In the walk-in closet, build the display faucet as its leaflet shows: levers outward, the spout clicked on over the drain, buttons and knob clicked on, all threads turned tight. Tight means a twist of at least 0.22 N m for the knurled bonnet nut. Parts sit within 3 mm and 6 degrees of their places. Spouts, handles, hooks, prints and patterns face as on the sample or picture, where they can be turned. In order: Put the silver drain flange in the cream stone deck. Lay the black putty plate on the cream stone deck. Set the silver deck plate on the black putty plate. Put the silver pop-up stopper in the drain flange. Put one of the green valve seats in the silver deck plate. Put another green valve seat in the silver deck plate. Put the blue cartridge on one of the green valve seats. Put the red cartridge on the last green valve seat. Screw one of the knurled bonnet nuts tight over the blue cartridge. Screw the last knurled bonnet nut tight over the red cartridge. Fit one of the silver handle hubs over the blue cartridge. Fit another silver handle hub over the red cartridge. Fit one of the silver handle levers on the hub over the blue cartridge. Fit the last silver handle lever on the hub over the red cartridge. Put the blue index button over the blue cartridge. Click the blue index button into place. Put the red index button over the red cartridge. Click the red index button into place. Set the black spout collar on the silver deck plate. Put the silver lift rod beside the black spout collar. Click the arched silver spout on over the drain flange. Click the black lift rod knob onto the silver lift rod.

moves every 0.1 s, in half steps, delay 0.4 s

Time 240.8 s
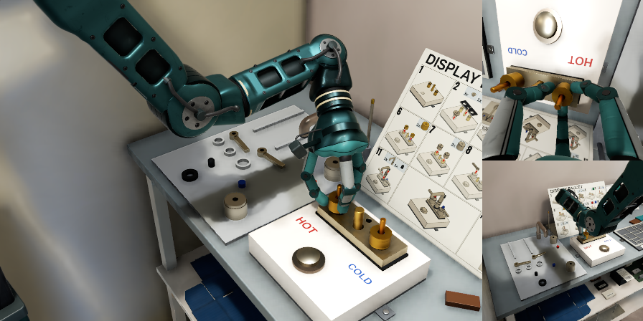C537 R538653423505597476479525595032t500476652i521512652m478513652e475601418

R499506498502394499500t500504501i497498501
R499510498502402499500
R501510497502416499500t500499500i496497500
R502508499502446499500t500504498i496498498m503498499
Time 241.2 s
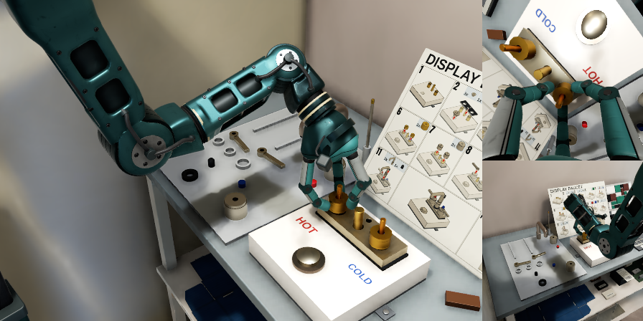C537 R537652422519597486421524557035t500475652i521512652m476514652e457609406

R501506502502484499500t500510496i490494495m510494496
R499504503500530500500t500515494i485491492m516490493
R498504504500566500500t500513495m514492494
R499504506500590500500t500515494i484490491m515491493
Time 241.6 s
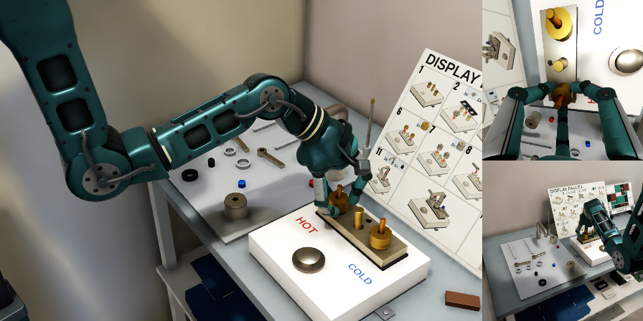C537 R537653422524597501403524494034t500476654i519511653m475514652e446612397

R501502504500606500500
R503502505500614500500
R503502505500616500500
R505502504499618498500
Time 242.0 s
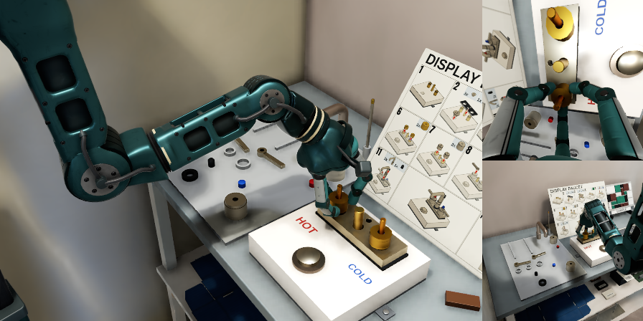C537 R537653422524597499403524506029t500478652i518510652m478513651e447612398

R507502503498618501500
R507500503498594501500
R506500501497550499500
R504500499
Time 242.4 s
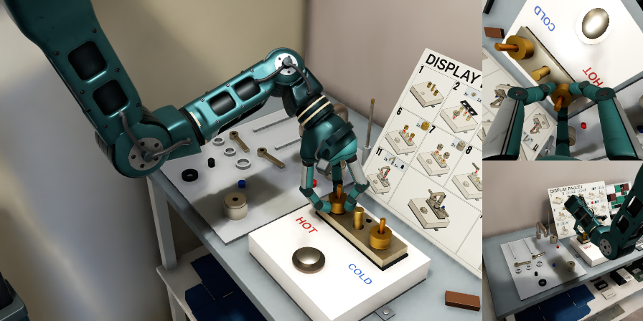C537 R537653422516597484433523570029t500478652i518510652m478513651e461608409

hold
hold
R504500499500498500500t500507497i492495496m508496497
R504500499500488500500t500499500i499500500m501500500
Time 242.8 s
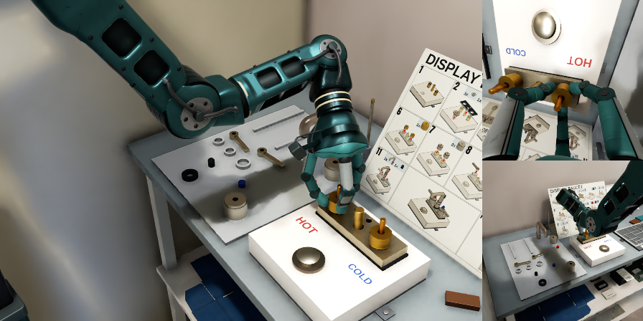C537 R537653423503597476485524596029t500478652i518510652m478513651e477600418

R503498498500454500500i501500500m499500500
R501494497500416500500t500499500i501500500m498501500
R498494497499394498500t500498500i500500499
R497498495501390497500i500500499m498501500
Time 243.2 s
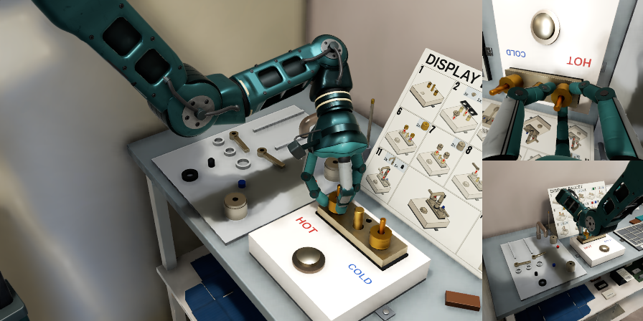C537 R537653423503597476485524596029t500478652i518511652m478513651e477600418

R498502497502390499500
R499504496500392500500t500504500i498499500m501500501
R501506497499398498500t500506500i497498501m502499501
R501510497502406499500t500506500m503498501
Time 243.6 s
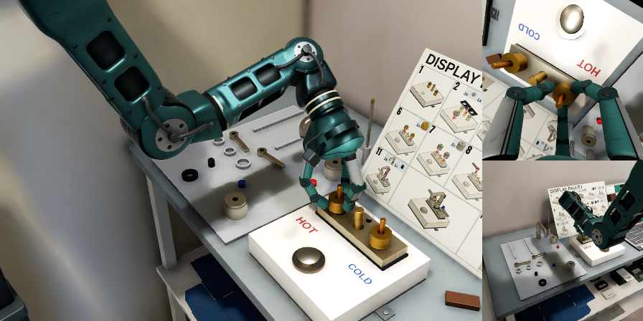C537 R538652423514597481442524578034t500476653i522512653m476514651e464607411

R502510499502428499500t500500499i496498500m504498500
R500508500501460497500t500505498i495497498m504498499
R498508501500502500500t500511495i489494494m511494495
R498508504501546502500t500516493i483490490m517490491
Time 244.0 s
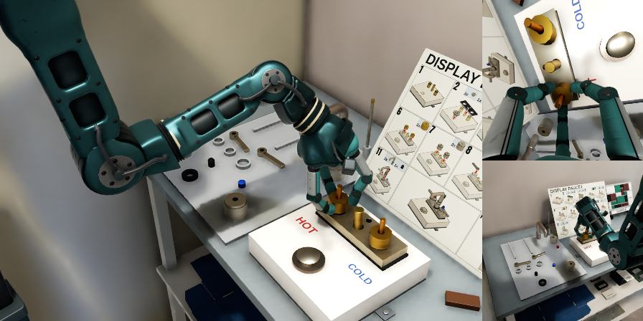C537 R537652422523597495404523517033t500477653i520512652m476514652e449611399

R498508504499576503500t500517493i482490490m517490491
R499506506500598500500t500516493
R501504504500610500500i483490491
R503504505500616500500
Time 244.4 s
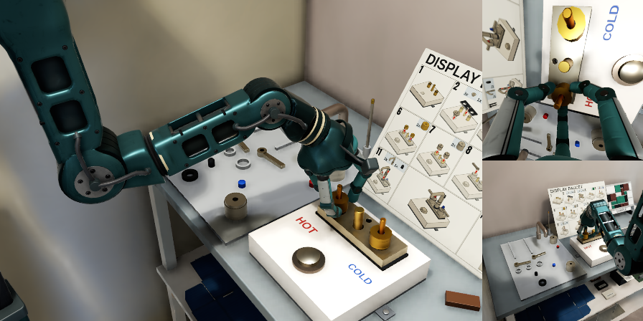C537 R538653422524597503404524488030t500478653i519511653m477513652e445612397

R503504505498618501500
R505504504498618501500
R505504504498612501500t500512495i486492493m513492494
R506504501497574499500t500505498i494497498m505497498
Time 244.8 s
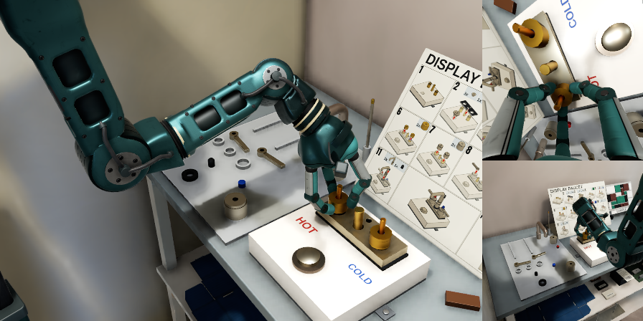C537 R537653422521597490414523545029t500479652i519511652m478513652e454610403

R504502499497524499500t500499500i501500500m499500500
R503500501500464500500t500499500m499501500
R502496499500420500500t500498500i501500500m498501500
R499496498499396498500t500498500i501500500m498501500
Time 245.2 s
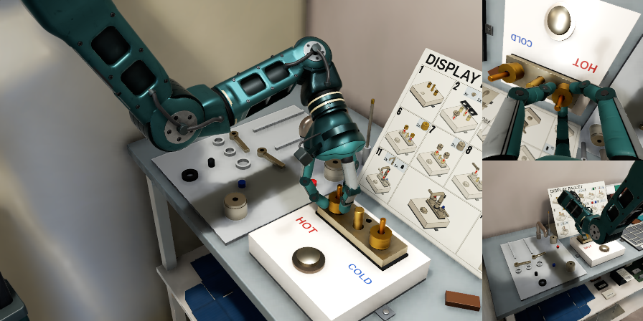C537 R537653423507597478472523593029t500479652i519511652m478513652e473602416

R498496497499390498500i501501499m498501500
R497500495499390498500m500500501
R499502496499392498500t500503500i498499500
R499508496502398499500t500506500i497498501m503498501
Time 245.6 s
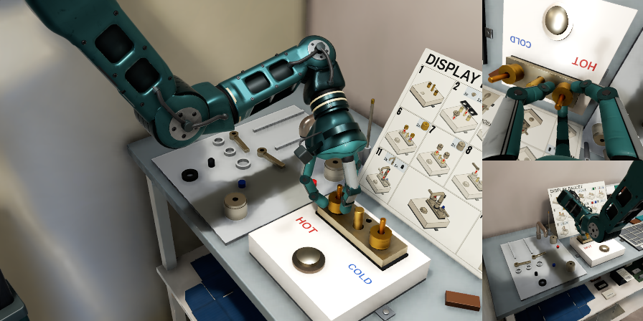C537 R538653423509597479459523588034t500476653i521512653m477514652e470604414

R501510497502406499500t500501500m504498500
R501510497502426499500i496498500m505497500
R500508500501456497500t500500499i495497500m500500499
R501506502500496500500t500508497i494497497m506497497
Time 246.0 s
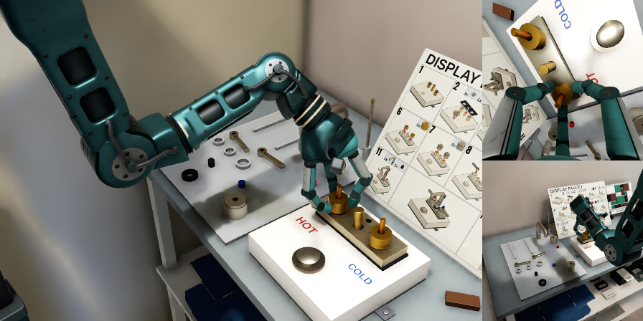C537 R537652422522597491409523535036t500475653i522513652m475514652e452611402

R499506503499542503500t500513495i488493494m512493494
R501506504501574502500t500516494i486492492m515491493
R501504504500596500500t500516494i485491492m516490493
R501504504499608498500t500516493i483490491m518489492
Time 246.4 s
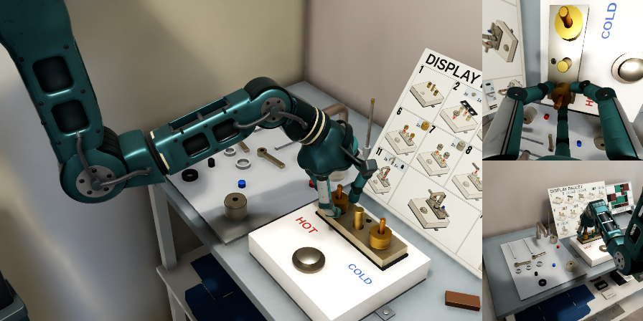C537 R537653422524597504404524486032t500476653i519511653m477513653e445612397

R503504505499614498500t500516493m518489492
R505504504500616500500m517490492
R507502503498616501500m517490492
R507502503498614501500t500514494i485491492m515491493
